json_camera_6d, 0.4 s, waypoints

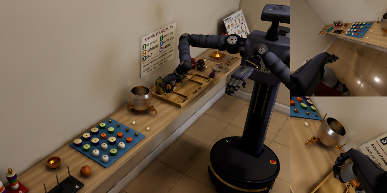R 151 -41 2084, 0 81 59, -98 -12 16, 21, tips 15 29 124, 23 64 125, 6 65 125, -10 41 57, -22 41 51. L 472 -42 1624, -1 85 53, 86 -26 43, 96, tips 15 12 123, 21 -106 124, 4 -106 125, -13 -107 122, -28 -104 102. Base. Camera 1192, 1 -85 -53
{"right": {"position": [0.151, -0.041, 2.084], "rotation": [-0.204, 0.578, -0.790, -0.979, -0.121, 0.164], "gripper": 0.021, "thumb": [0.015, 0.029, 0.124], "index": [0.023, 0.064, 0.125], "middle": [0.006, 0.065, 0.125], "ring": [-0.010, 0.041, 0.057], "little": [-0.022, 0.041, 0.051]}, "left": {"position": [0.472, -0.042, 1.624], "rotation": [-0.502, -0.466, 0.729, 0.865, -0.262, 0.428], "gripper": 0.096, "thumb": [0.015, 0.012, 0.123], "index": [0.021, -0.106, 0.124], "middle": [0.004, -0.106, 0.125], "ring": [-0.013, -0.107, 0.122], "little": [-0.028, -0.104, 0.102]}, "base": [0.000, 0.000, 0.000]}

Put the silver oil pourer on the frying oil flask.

{"right": {"position": [0.120, -0.134, 2.115], "rotation": [-0.204, 0.580, -0.789, -0.979, -0.120, 0.164], "gripper": 0.006, "thumb": [0.017, 0.046, 0.119], "index": [0.022, 0.055, 0.123], "middle": [0.006, 0.057, 0.122], "ring": [-0.010, 0.042, 0.056], "little": [-0.021, 0.041, 0.052]}, "left": {"position": [0.472, -0.041, 1.623], "rotation": [-0.504, -0.464, 0.728, 0.864, -0.263, 0.430], "gripper": 0.096, "thumb": [0.015, 0.012, 0.123], "index": [0.021, -0.106, 0.124], "middle": [0.004, -0.106, 0.125], "ring": [-0.013, -0.107, 0.122], "little": [-0.028, -0.104, 0.102]}, "base": [0.000, 0.000, 0.000]}
